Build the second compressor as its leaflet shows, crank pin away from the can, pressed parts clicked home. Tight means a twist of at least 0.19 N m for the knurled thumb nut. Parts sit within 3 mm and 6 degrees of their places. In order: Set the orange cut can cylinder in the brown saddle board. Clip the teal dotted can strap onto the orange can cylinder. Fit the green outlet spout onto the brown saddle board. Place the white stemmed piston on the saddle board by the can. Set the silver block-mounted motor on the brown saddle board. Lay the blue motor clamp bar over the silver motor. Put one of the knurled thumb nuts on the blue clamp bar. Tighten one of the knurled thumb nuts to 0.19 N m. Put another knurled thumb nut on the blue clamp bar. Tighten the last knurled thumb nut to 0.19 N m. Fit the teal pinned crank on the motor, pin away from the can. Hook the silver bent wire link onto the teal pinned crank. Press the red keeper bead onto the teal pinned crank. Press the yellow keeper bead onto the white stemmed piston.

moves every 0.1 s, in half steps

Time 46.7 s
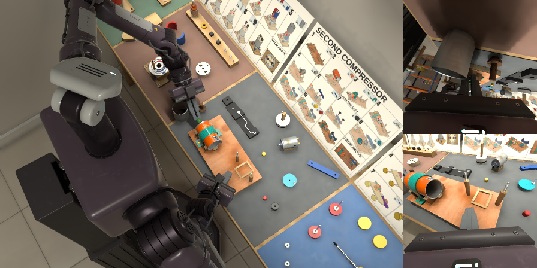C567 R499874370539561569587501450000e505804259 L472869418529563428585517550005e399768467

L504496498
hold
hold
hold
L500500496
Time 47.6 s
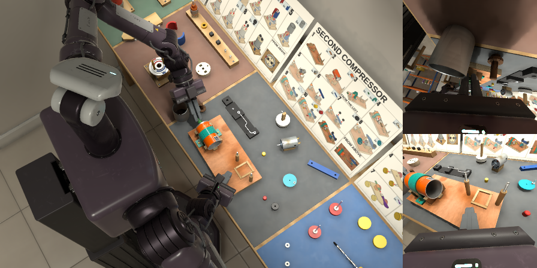C567 R499874370539561569587501450000e505804259 L473869417529563428585517550005e400768467

L503500492
hold
hold
hold
R497530488 L503498492
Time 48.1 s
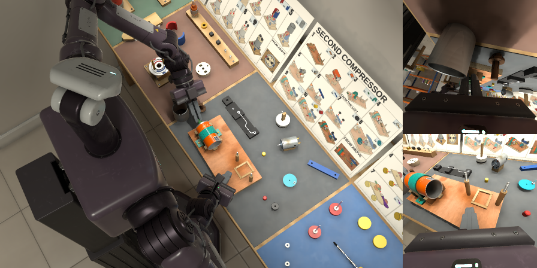C567 R499874370539561569587501450000e505804259 L474869416529563428585517550005e400768467

R495530489 L505498489
R495530491 L508500485
R495530491 L511500479
R497530490 L513498477
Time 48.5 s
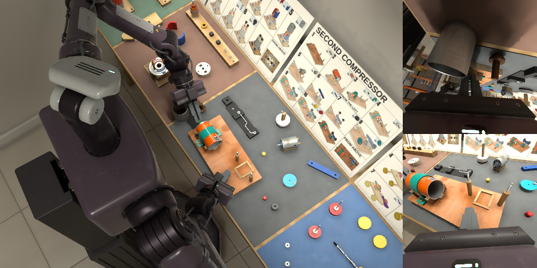C567 R498874371539561569587501450000e505805260 L474869416529564429585517550005e400768467

R497530488 L513498475
hold
hold
hold
L505500489
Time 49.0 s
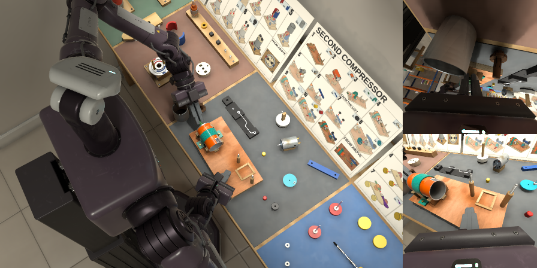C567 R498874371539561569587501450000e505805260 L475869414529564429585517550005e401769467

L503500492
R500530486 L500500496
R500530484 L498498502
R500530484 L496498503
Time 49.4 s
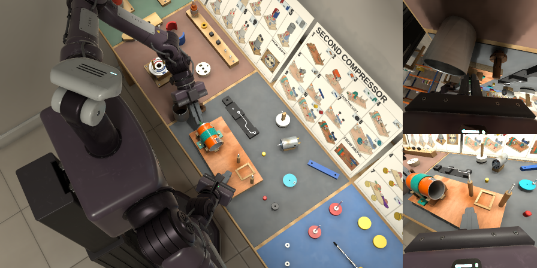C567 R499874370539561569587501450000e505805259 L474869415529564428585517550005e401769467

R498530486 L495500505
hold
R497530488
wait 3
L500498500
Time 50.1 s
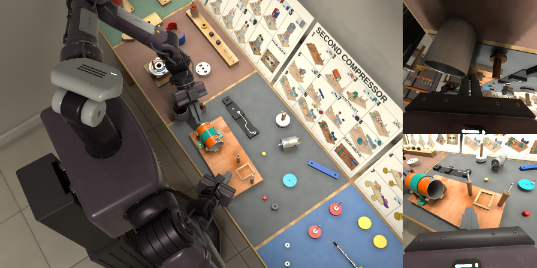C567 R499874370539561569587501450000e505804259 L474869415529563428585517550005e400769467

L500498498
L500498496
L500500496500500500514
hold
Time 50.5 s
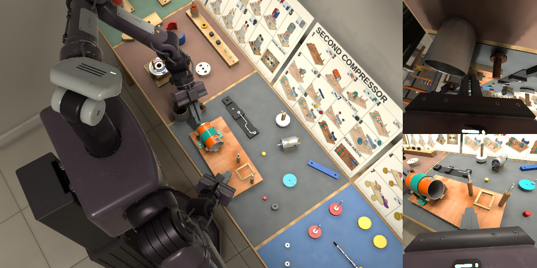C567 R499874370539561569587501450000e505804259 L474869415529564429585517550005e400769467

hold
hold
hold
L502498498
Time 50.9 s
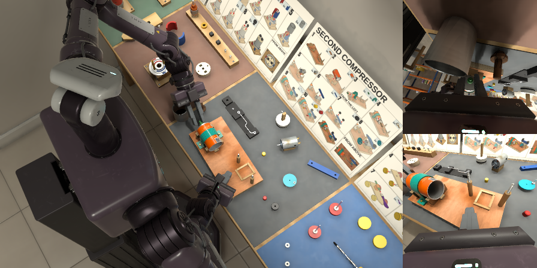C567 R499874370539561569587501450000e505804259 L474869414529563428585517550019e401769467

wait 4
L500500500
L500502500
hold
hold
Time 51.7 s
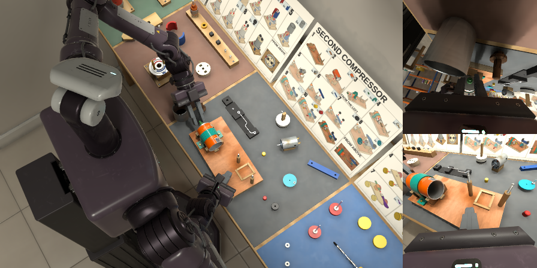C567 R499874370539561569587501450000e505804259 L475869415529563428585517550019e401769467

hold
R497524488 L498494502
R498516486 L497488506
R497502488 L496474514
R499486490 L496462518500500500515
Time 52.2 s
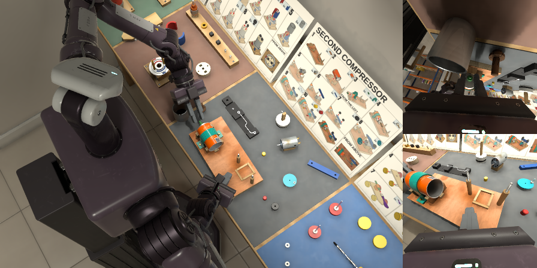C567 R499874369538563568587501450000e506804258 L474868416529563428585517550019e398767467

R503464492 L506456521506500501500
R505450491498500500540 L520456519512502503500
R514440484498502500540 L545464510517502506500
R527434477498506502540 L572476503525502509500e565492510
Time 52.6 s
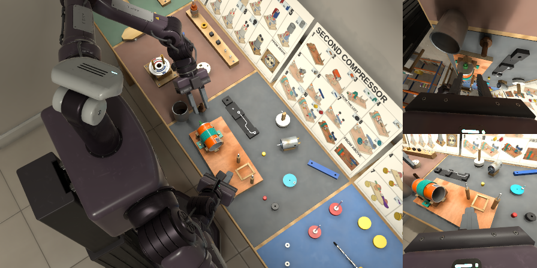C567 R500864367538565566587500450000e507799254 L479857421527570434585515551034e398763467

R540428469498508504540 L593486497531502512500e596494508
R553428460495510505540 L605492495535504512500e617498498
R565438449495512505540 L608494491535504512500e632494488
R573454442495514505529 L606492491535502512500e640488475
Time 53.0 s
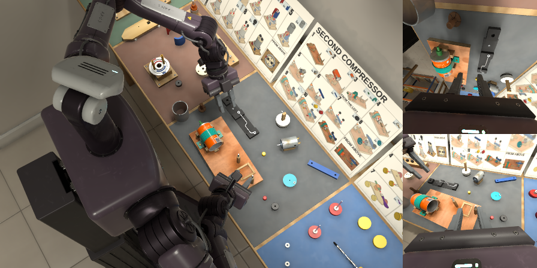C567 R512848358541568561582501443040e511782244 L502855420518586452585511552034e423762467

R582474437493516505500 L606490493537502511500e642484459
R587490432493518505500 L606490493537504511500
R591500429493520505500 L605490495537504513500
R591502429493520505500 L603490496535504512500
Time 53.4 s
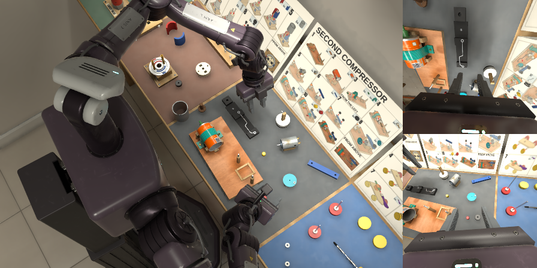C567 R532845344546573551574501432055e509763236 L526853419509597477586504551034e454758454

R584502436493518505500 L593490495531502512500
R571500444493516505500 L577492497527502511500
R549498462496512503500 L555492499521502507500
R529498477498508502500 L532494500514502504500
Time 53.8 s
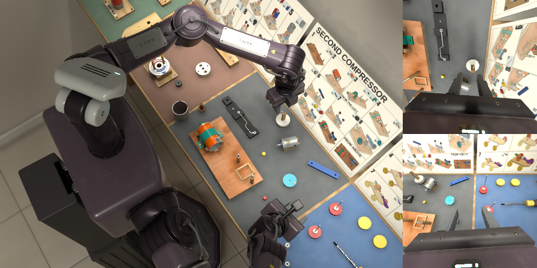C567 R549845331549576542565501424055e506755233 L544851418500600497586501550034e475756431

R511498491 L512498503
L500500502
hold
hold
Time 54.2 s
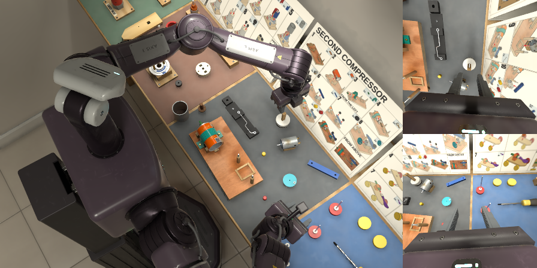C567 R551845330549577541564501423055e506755233 L547851418499600500587501550034e477756426

hold
hold
R496500500 L494498501
R494502501 L490498501
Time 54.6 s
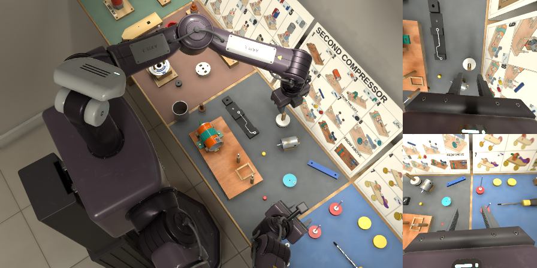C567 R551845330549577541564501423055e506755233 L547851418499600500587501550034e477756427

hold
hold
hold
R498498500
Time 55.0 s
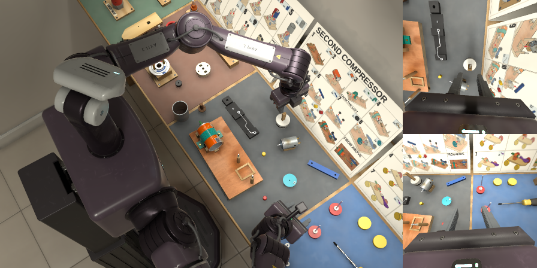C567 R550846330549577541564501423055e506755233 L546851418499600500587500550034e477756427

hold
hold
hold
hold
L496510502
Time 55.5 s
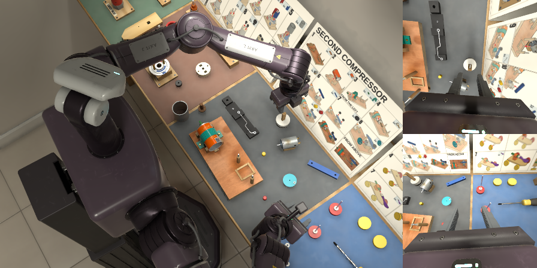C567 R550846330549577541564501423055e506755233 L546851418499600500587501550034e477756427

L496522502
L496536500500500498500
L496546500
L494546499
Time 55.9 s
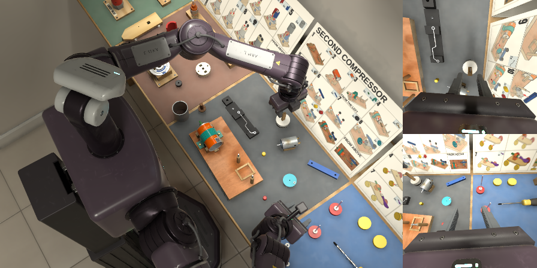C567 R550846330549577541564501423055e506755233 L546860418500600500587500550034e477761426

L496538500
L496530500
L496524500
L498514502
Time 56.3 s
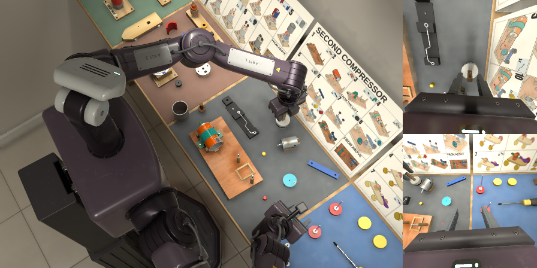C567 R550846330549577541564501423055e506755233 L546867418500600500587500550034e478766422

L496508502
hold
L494500501
L494498501500500500466
hold
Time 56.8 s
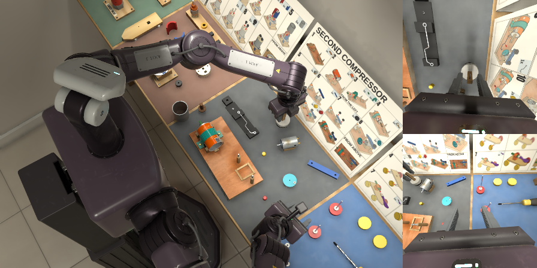C567 R550846330549577541564501423055e506755233 L546868418500600500587500550034e478767422

L496498500
hold
hold
hold
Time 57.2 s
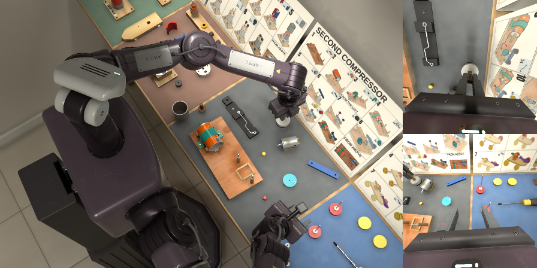C567 R550846330549577541564501423055e506755233 L546868418500600500587500550011e478767421

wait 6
L494498501
hold
hold
hold
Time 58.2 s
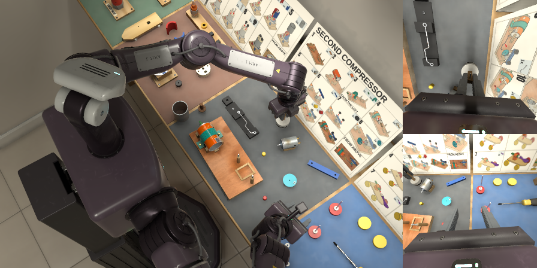C567 R550846330549577541564501423055e506755233 L546868418500600500587500550011e478767421

L494490501
L494478499
L490460497500506500500
L483442492500512500500e494454530
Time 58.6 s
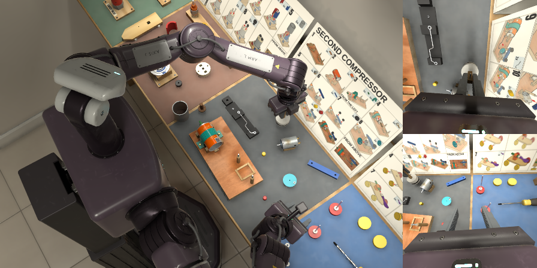C567 R550846330549577541564501423055e506755233 L545862418500600500588500547011e477764425

L473420487500522500500
L462410479500534500500
L451416472500546500500
L440434462500556502500
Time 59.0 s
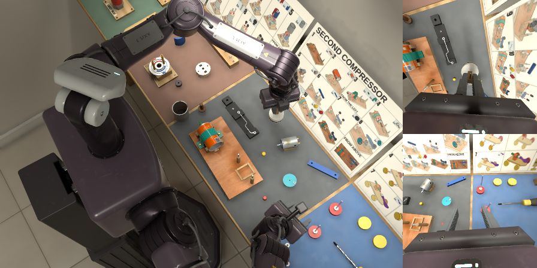C567 R550846330549577541564501423055e506755233 L537844412501600501598499519011e472749436

L431458455500568502500
L424480448500578502500e479462520
L418494444500584502500
L416498443500586502500
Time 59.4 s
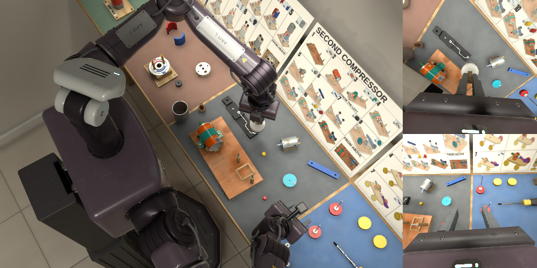C567 R550846330549577541564501423055e506755233 L522840402500600501595500467011e467740441

L416500441500586500500
L416500443500586500500
L416502443500584502500
L420504446500582502500e508482485
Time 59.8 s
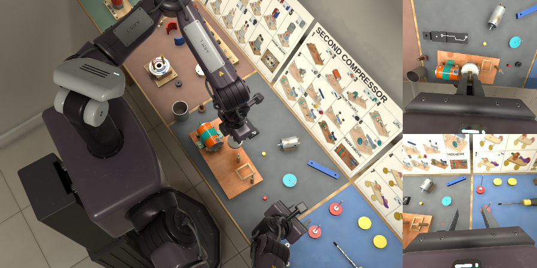C567 R550846330549577541564501423055e506755233 L502840387500600501547501412011e465736442

L431520453500572502500e515492480
L444538463500556500500e519512480
L463558475498536500500e520530482
L481568488498518500500
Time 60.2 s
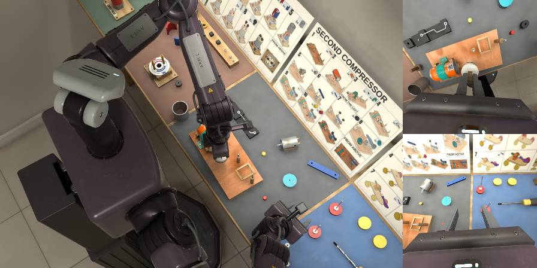C567 R550846330549577542564501423055e506756233 L492848380500600501513501401011e469738437

L492558497500506500500
L496540502
L498520502
hold
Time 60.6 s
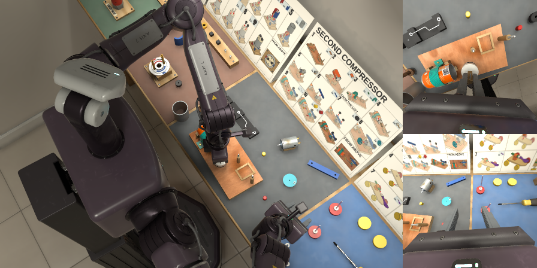C567 R550846330549577541564501423055e506756233 L491858380500600501510501400011e471744436

hold
hold
hold
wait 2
L500500502
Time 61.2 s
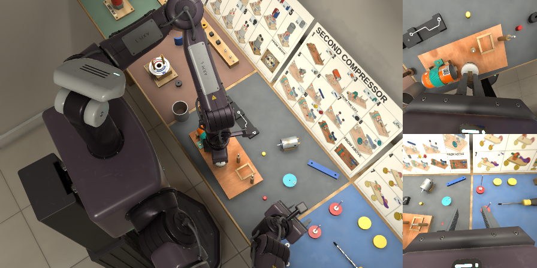C567 R550846330549577541564501423055e506756233 L491858380500600501510501401011e471744436

hold
hold
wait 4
L496502500
L496508498498502500500
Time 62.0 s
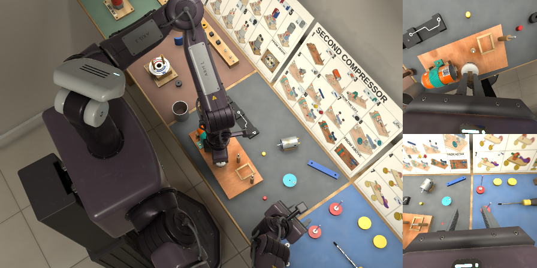C567 R550846330549577541564501423055e506756233 L491859380500600500510500400011e471744436

L496514498
L494518499498502500500
L494514499
L496506500
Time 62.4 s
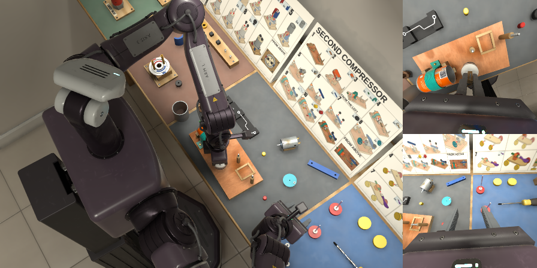C567 R550846330549577541564501423055e506756233 L491862380500600499508499400011e472747436

L498502500
hold
hold
L496500502
L496504502
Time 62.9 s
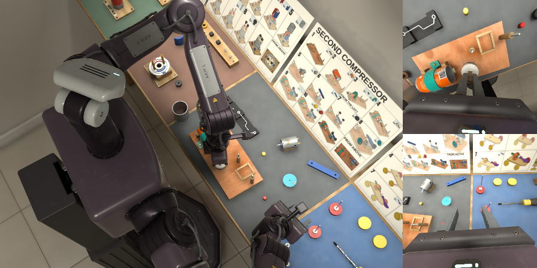C567 R550846330549577541564501423055e506756233 L491863380500600499508499400011e472747435

L498506502
L498504502
hold
hold
hold
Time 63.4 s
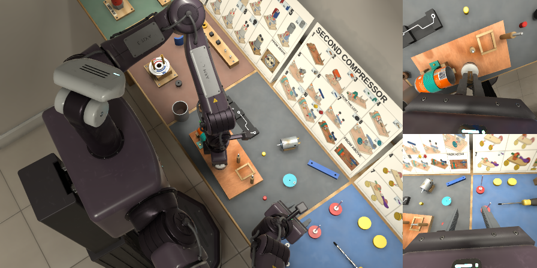C567 R550846330549577541564501423055e506756233 L491864380500600499508499400011e472748435

hold
L496500500
hold
hold
L496500500500500500515
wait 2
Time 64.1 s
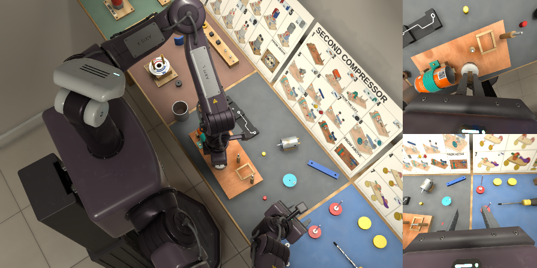C567 R550846330549577541564501423055e506756233 L491864379500600500508500400011e472748435

hold
hold
hold
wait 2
R498474500500500498485 L498492502
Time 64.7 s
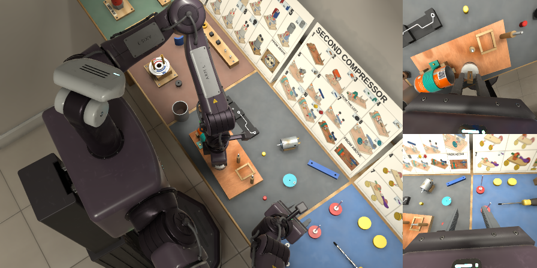C567 R550846330549577541564501423055e506756233 L491864379500600500508500400026e472748435

R498456500 L498484502
R496468502 L498468502
L498454504500500498529
L496448518503498494500
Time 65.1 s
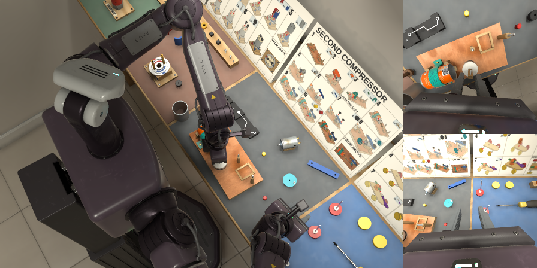C567 R550840330550576542564500423040e504753232 L491857380501600500508499400026e470744437

R498498500 L493450537503496490500
L490462565504494482500e452460547
L487476591507490477500
L487488607510488471500e416490574
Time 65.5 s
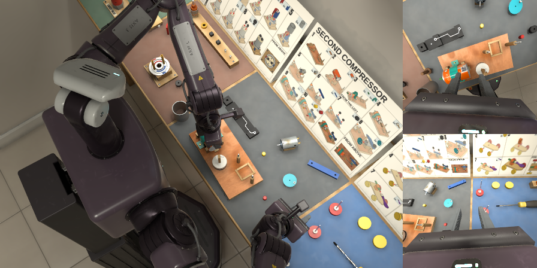C567 R550839330550576542564500423040e504752232 L489849394513599504514502401050e460736447

L486494617510488469500e389516587
L485496621508488467500e363520584
L484496619508488467500
L485494605508490471500
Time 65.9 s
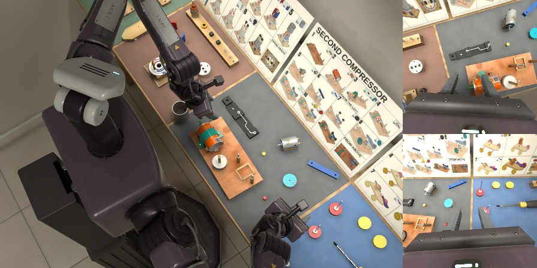C567 R550840330550576542564500423040e504752232 L487848417534593511523504403055e430739465

L487494589505492474500
L490494583503492474500e338546510
L490494583503492474500e332562490
R498500500 L488496583505494476500e351562468
